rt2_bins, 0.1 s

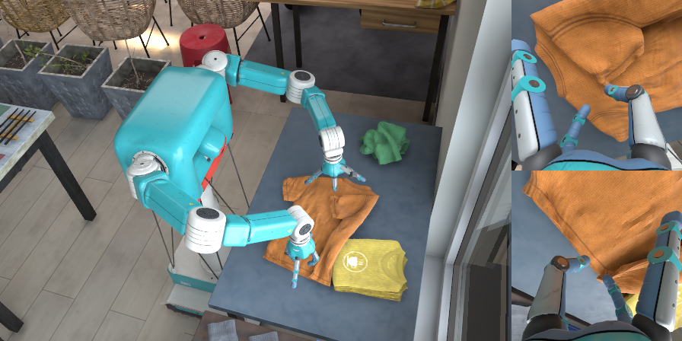R 502 -253 51, 1 0 -100, 100 -1 1, 30, tips 0 -22 123, 96 0 109, 0 22 123, -93 0 111. L 534 61 74, 6 -1 -100, 25 -97 2, 32, tips 0 23 123, 97 0 108, 0 -23 123, -96 0 108. Base. Camera 765 -1001 1369, -30 60 -74, 94 32 -12

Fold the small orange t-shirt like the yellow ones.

0 122 130 131 128 129 126 194 128 128 128 128 128 128 128 128 128 128 128 128 121 128 130 128 130 142 191 128 128 128 128 128 128 128 128 128 128 128 128 128 128 128
